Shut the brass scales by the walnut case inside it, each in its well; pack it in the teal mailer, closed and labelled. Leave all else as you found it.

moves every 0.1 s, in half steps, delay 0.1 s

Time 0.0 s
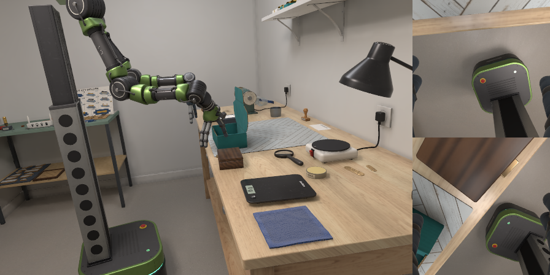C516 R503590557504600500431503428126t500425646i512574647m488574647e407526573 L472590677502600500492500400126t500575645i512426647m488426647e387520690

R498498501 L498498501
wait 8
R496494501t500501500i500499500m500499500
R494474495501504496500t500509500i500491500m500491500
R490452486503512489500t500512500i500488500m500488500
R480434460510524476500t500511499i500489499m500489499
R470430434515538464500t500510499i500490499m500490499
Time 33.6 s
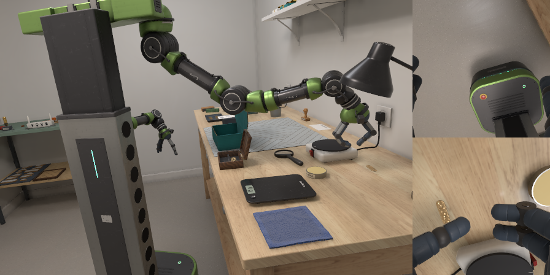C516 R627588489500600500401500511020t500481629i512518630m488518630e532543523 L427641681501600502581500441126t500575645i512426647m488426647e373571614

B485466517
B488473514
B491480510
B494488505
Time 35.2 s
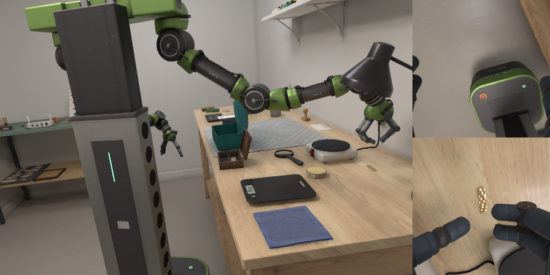C516 R643589491501600500400501506022t500479629i512519630m488519630e544543520 L434641672501600502584500446126t500575645i512426647m488426647e382571604

R494598531499500490500
R494598523500498492500
R495580512500498494500
R497560503
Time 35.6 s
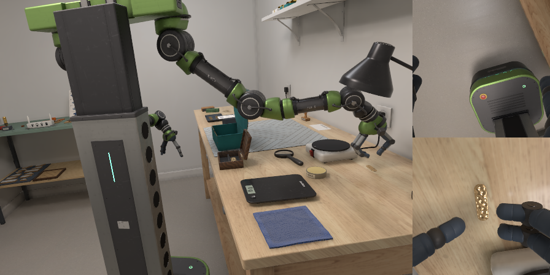C516 R643605496505600500400505506030t500476629i512523630m488523630e540550523 L434641672501600502584500446126t500575645i512426647m488426647e382571604

R498546499
R498530499
R498518499
R498512499
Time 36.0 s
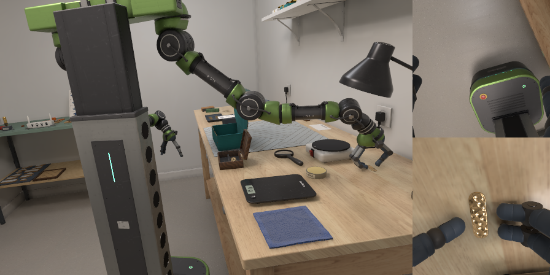C516 R643615496507600500400507505030t500476629i512523630m488523630e540550523 L434641672501600502584500446126t500575645i512426647m488426647e382571604

hold
R498506499
Ri500500501m500500501
hold
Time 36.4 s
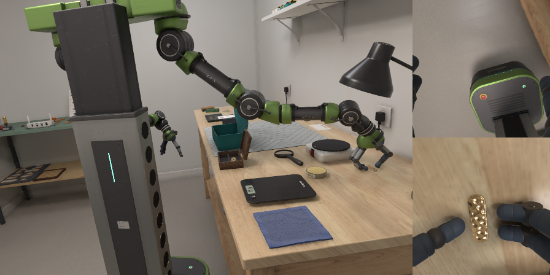C516 R643615496507600500400507505030t500476629i512523630m488523630e540549523 L434641672501600502584500446126t500575645i512426647m488426647e382571604

hold
Rt500505500i500496501m500496501
hold
Ri500496501m500496501
Rt500505501i500496501m500496501
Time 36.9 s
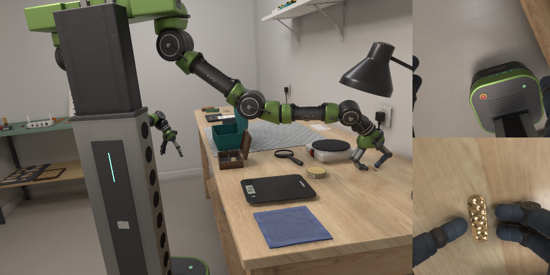C516 R643615496507600500400507505024t500479629i512520630m488521630e540549523 L434641672501600502584500446126t500575645i512426647m488426647e382571604

Ri500496501m500496501
Rt500505500i500496501m500496501
Rt500505499i500495500m500495500
Rt500505500i500495500m500495500
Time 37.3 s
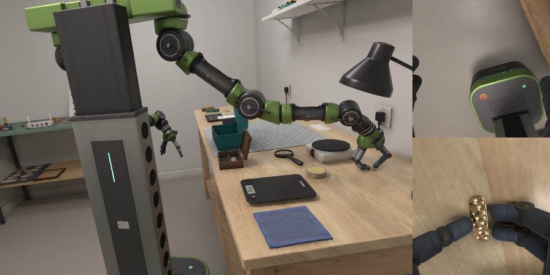C516 R643615496507600500400507505015t500484630i512516630m488516630e540549523 L434641672501600502584500446126t500575645i512426647m488426647e382571604

R496506499t500505500i500495500m500496500
R496506499t500504501i500496501m500496501
R496508499t500502499i500499500m500499500
Rt500506495i500496497m500496497
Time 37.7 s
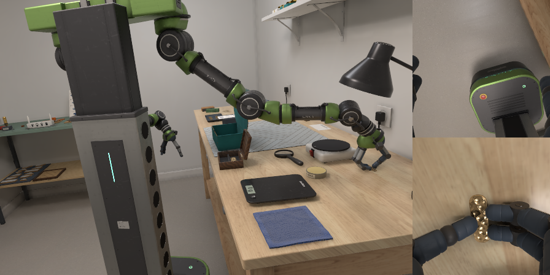C516 R643615496507600500400507505007t500488630i512512631m488513631e540549523 L434641672501600502584500446126t500575645i512426647m488426647e382571604

Rt500510492i500493495m500493495
Ri500492496m500492496
R496508499
hold
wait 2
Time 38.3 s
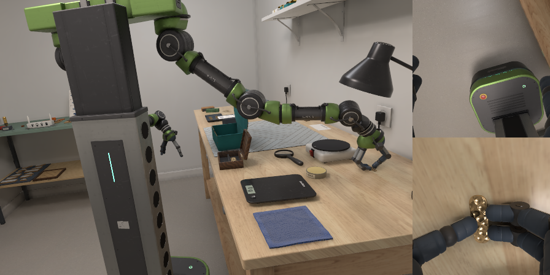C516 R643615496507600500400507505008t500488629i512513630m488513630e540549523 L434641672501600502584500446126t500575645i512426647m488426647e382571604

R498500499
R496502499
R496498499
R496490499
R496476499
R494458500
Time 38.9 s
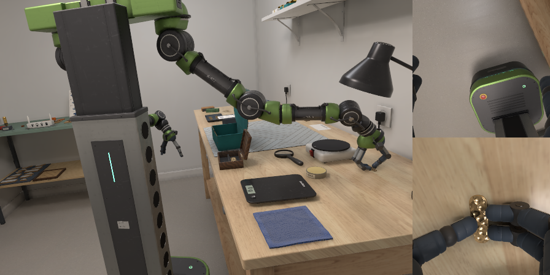C516 R643615496507600500400507505008t500488629i512513630m488513630e540550523 L434641672501600502584500446126t500575645i512426647m488426647e382571604

R478440504
R455428511499500498500
R428426519497502488500
R405428523494502479500
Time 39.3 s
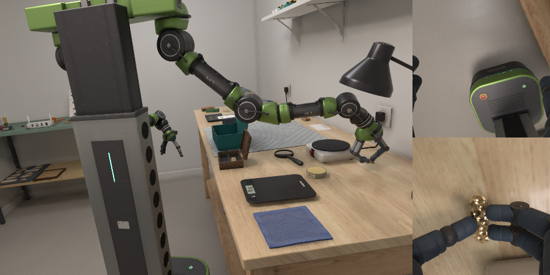C516 R639605497508600499400508505008t500488629i512513630m488513630e532558525 L434641672501600502584500446126t500575645i512426647m488426647e382571604

R387430528489500464500
R378430531483500449500
R371430535480500439500
R367430537480500437500
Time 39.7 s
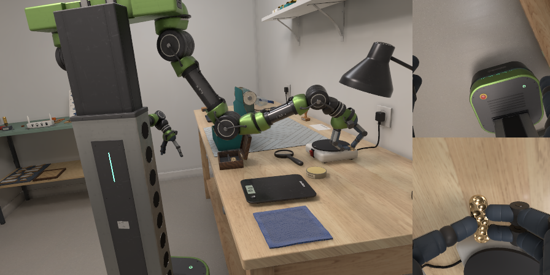C516 R621593502531595492405532504008t500488629i512513630m488513630e504576534 L434641672501600502584500446126t500575645i512426647m488426647e382571604

R366428535486500452500
R368428534492500473500
R403442524
R453470510
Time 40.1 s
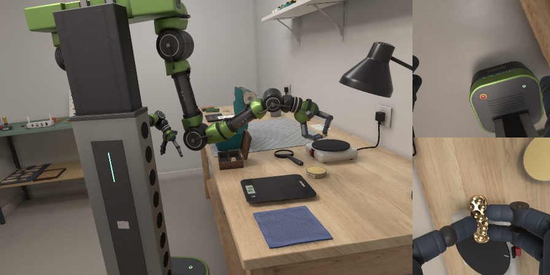C516 R601581508554583485416555501008t500488629i512513630m488513630e482581542 L434641672501600501584500446126t500575645i512426647m488426647e382571604

R518504491501500504500
R576534476502500508500
R613554467503500512500
R627562463503500512500
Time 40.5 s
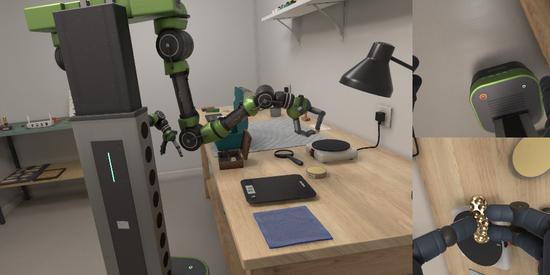C516 R600580508553583485416554501008t500488629i512513630m488513630e482581541 L434641672501600502584500446126t500575645i512426647m488426647e382571604

R613554465503500510500
R588542472
R555524482
hold
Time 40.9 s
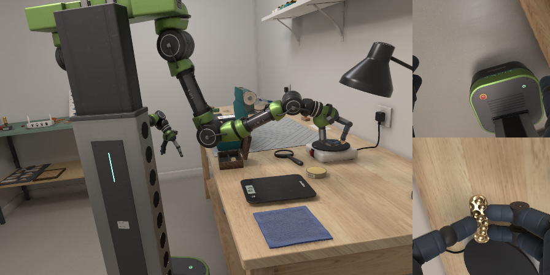C516 R622591502548587486412548502008t500488629i512513630m488513630e502577535 L434641672501600502584500446126t500575645i512426647m488426647e382571604

R507502496
hold
hold
hold
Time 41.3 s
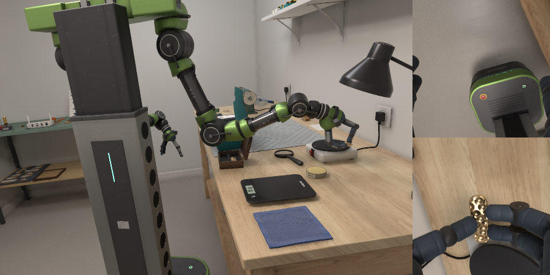C516 R624592502548587486413549502008t500488629i512513630m488513630e503576535 L434641672501600502584500446126t500575645i512426647m488426647e382571604

B502503498
B505509494
B509516489
Rt500510495m500491495 B513522484
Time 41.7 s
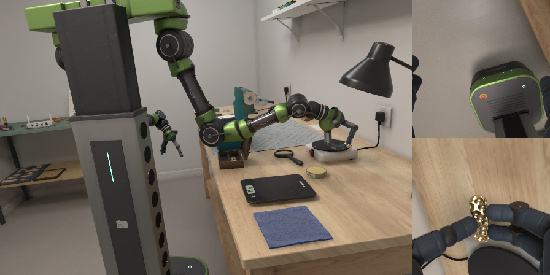C516 R622592500548587486413548503008t500488629i512513630m488513630e501576535 L434641673501600502583500445126t500575645i512426647m488426647e381571605

B517528481
B520533477
Rt500510494i500495498m500492496 B523538473
Rt500505497i500496499m500496499 B526542470
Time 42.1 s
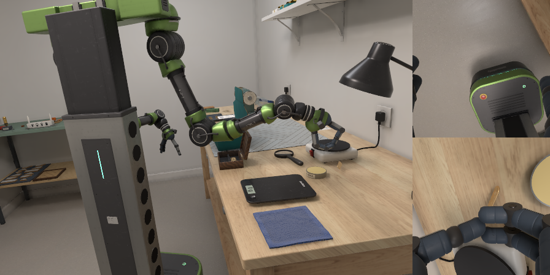C516 R605592497547587482413549509000t500496625i512506627m488506627e487576541 L431641683501600501579500439126t500575645i512426647m488426647e373571620

Rt500499505i500500504m500500504 B498496503
Rt500498505i500499503m500499504
Rt500496503i500502502m500502502
Rt500503498i500497498m500497498
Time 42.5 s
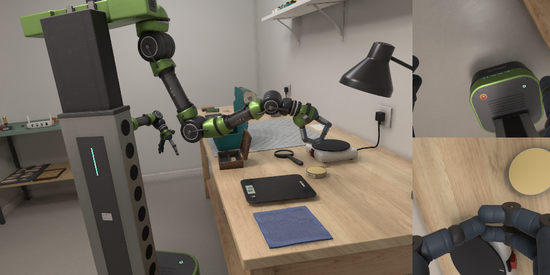C516 R603589502548586482414550508000t500495629i512506630m488506630e487576540 L427643686502600500580498440126t500575645i512426647m488426647e373571619

Rt500508495i500493497m500494497
Rt500510494i500492496m500492496
Rm500494497
Rt500506496i500495497
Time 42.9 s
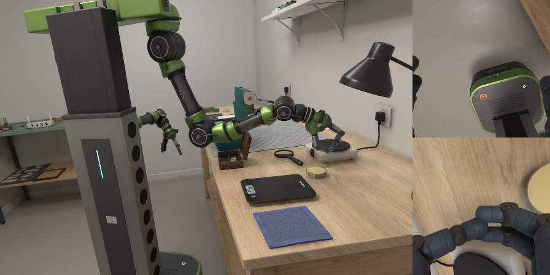C516 R606591499547586482413549508000t500498627i512503629m488504629e488577541 L430641683501600501579500439126t500575645i512426647m488426647e374571618

Rt500505497i500495498m500496498
Rt500504497i500496498
R504506493m500497498 L505496494 B500500500
Rt500504497
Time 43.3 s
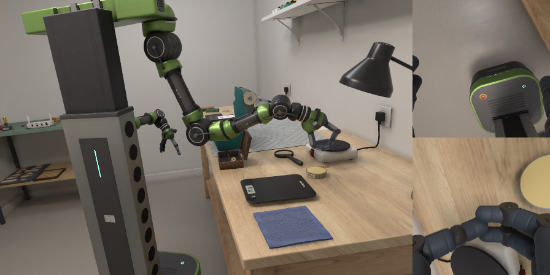C516 R607592497547587483413549509000t500498627i512503630m488504629e488576541 L431641683501600502579500439126t500575645i512426647m488426647e374571619

hold
hold
Rt500504496
hold
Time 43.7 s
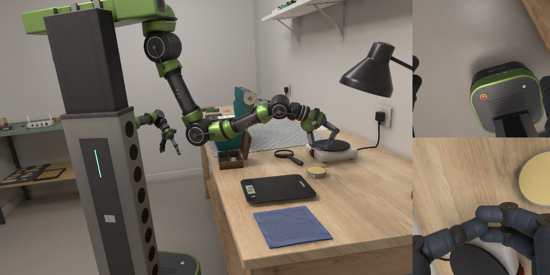C516 R606591499547587482413549508000t500497627i512503630m488504629e488576541 L430641684501600501579500439126t500575645i512426647m488426647e374571619

Rt500502498i500498499m500498499 L499498496
R499498498t500499500i500501500m500501501
R496496501498498501500t500497501i500502501m500503501
R493492504492488500500t500492502i500508502m500508502
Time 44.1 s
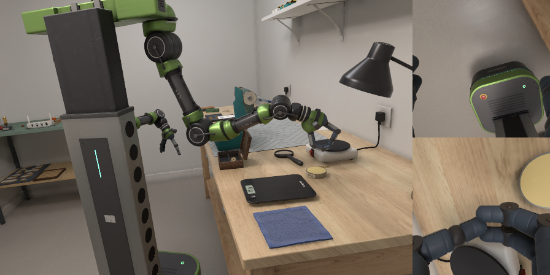C516 R606592498547587482413549509000t500496627i512504630m488504629e488576541 L430641683501600502579500439126t500575645i512426647m488426647e374571619

R492490507486474502500t500483502i500514501m500515501
R486490510476458505500t500479502i500518501m500519501
R483492513469444507500t500485500i500516500
R478494519465436508500t500492500i500510500
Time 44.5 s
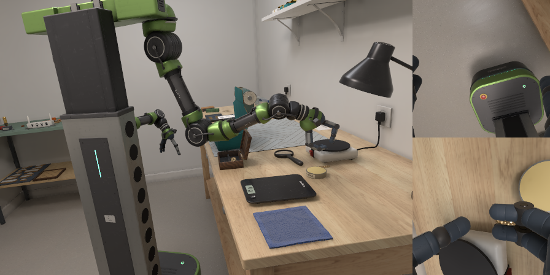C516 R605591500548586482412547488025t500478630i512519631m488521631e487577541 L430641683501600501579500439126t500575645i512426647m488426647e373571619

R476494524462434507500i500504500
R472496527462434507500
R470500527460436507500
R470500527460436507500t500501500m500499499
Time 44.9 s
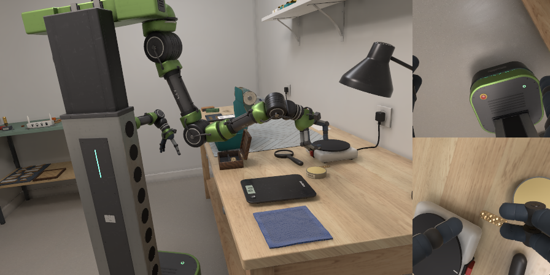C516 R600590505552584482426533441035t500473629i512526631m488526631e485577540 L430641683501600501579500439126t500575645i512426647m488426647e373571619

R470502527460436507500
R470502527459436510500
R472502527459436510500
R474500524459436508500
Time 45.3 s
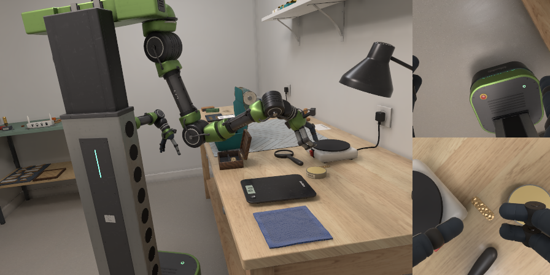C516 R596591510555582482455510412034t500474629i512526631m488525630e484577540 L430641683501600501579500439126t500575645i512426647m488426647e374571619

R477502521459438508500
R480502516457438508500
R485500513459440508500
R490498507465450508500
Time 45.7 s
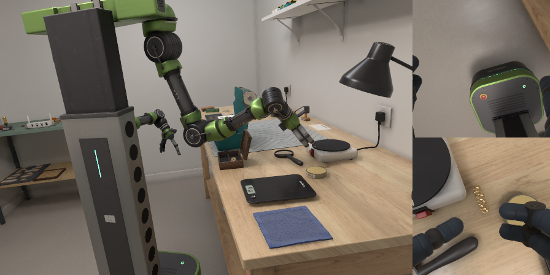C516 R593591514558580482486487402034t500474629i512526631m488525630e485577540 L430641683501600501579500439126t500575645i512426647m488426647e374571619

R495500504474464505500
hold
R498498499494492502500
hold
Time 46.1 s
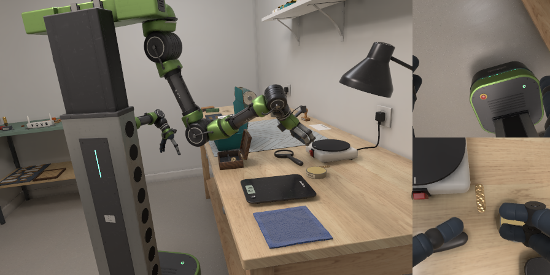C516 R592591515559579482507473404034t500474629i512526631m488525630e488576540 L430641683501600501579500439126t500575645i512426647m488426647e373571619

hold
hold
R505506494504500507500i500499499
R518516491505500511500t500503499i500497499m500498500
R542544479t500502500
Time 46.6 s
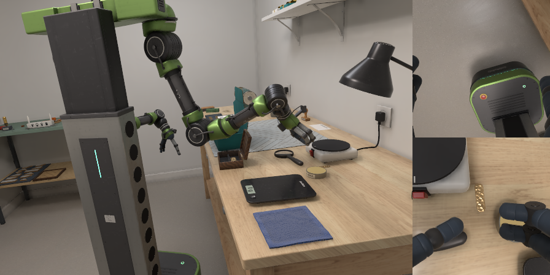C516 R592591514558579483508473404034t500474629i512525631m488525630e488576540 L430641683501600501579500439126t500575645i512426647m488426647e373571619

R562568470502500506500t500503498i500497499m500498499
R558570471504498513500t500500501i500500501m500500501
R542552479509498524500t500500501i500500501m500500501
R524528489514498535500
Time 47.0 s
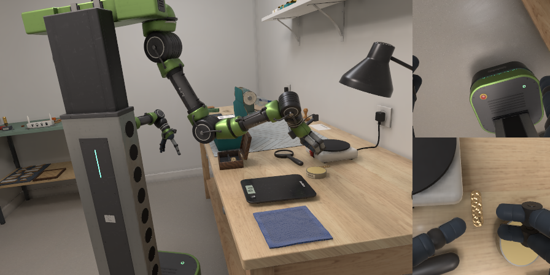C516 R602603510551585485510477403030t500476629i512523631m488523630e500570535 L430641683501600501579500439126t500575645i512426647m488426647e373571619

R510516493516498541500
R507508496517498543500
R505506496517498543500
R505504496517498545500
